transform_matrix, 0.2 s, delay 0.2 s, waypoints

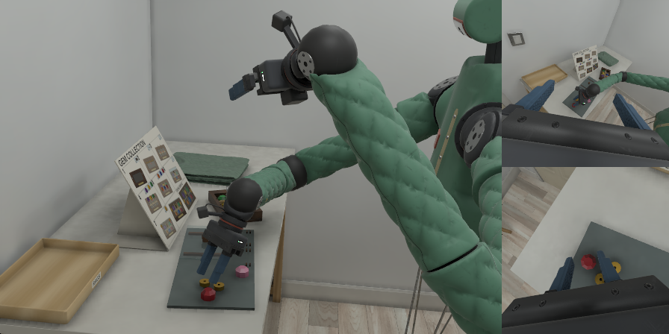R 711 253 75, 36 35 -87, 69 -72 0, 44. L 572 468 568, 50 -76 -41, -83 -56 2, 110. Base. Camera 477 1511 758, 10 -95 -30, -99 -12 3
right matrix: 0.628 0.692 0.356 0.711 0.599 -0.722 0.346 0.253 0.496 -0.004 -0.868 0.075; gripper: 0.044
left matrix: 0.250 -0.828 0.501 0.572 -0.331 -0.560 -0.760 0.468 0.910 0.025 -0.414 0.568; gripper: 0.110
base: 0.000 0.000 0.000

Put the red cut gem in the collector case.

right matrix: 0.628 0.692 0.356 0.711 0.599 -0.722 0.345 0.252 0.496 -0.004 -0.868 0.051
left matrix: 0.249 -0.828 0.502 0.572 -0.331 -0.560 -0.760 0.468 0.910 0.023 -0.414 0.568
base: 0.000 0.000 0.001
